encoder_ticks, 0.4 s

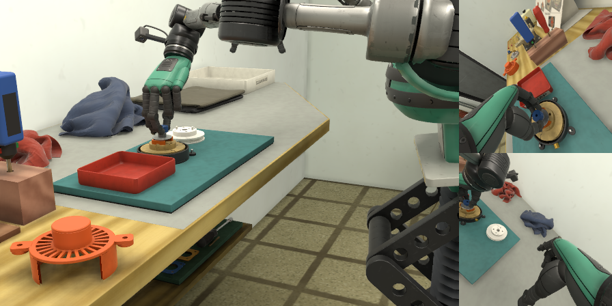R joints 50 77 -16 132 -106 91 -136, 428 -280 207, 0 0 -100, 100 0 0, 72, tips 15 -12 123, 16 105 124, 6 44 74, -10 40 67, -22 39 60. L joints 103 0 -99 61 75 -113 137, 562 21 84, 0 -1 -100, -15 -99 1, 18, tips 14 -29 124, 23 -62 126, 6 -63 126, -10 -42 56, -22 -42 51. Torso joints 229. Base. Camera 170 1009 339, 24 -93 -28, -97 -24 -2
2621,2927,1870,3555,838,3085,506,72,15,-12,123,16,105,124,6,44,74,-10,40,67,-22,39,60,3222,2046,921,2737,2901,767,3611,18,14,-29,124,23,-62,126,6,-63,126,-10,-42,56,-22,-42,51,229,0,0,2048

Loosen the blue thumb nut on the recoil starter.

2619,2928,1871,3554,839,3083,506,72,15,-12,123,16,106,124,6,44,74,-10,40,67,-21,39,61,3207,2007,934,2652,2918,730,3661,3,17,-39,122,23,-58,125,6,-58,125,-11,-43,55,-21,-42,51,229,0,0,2048
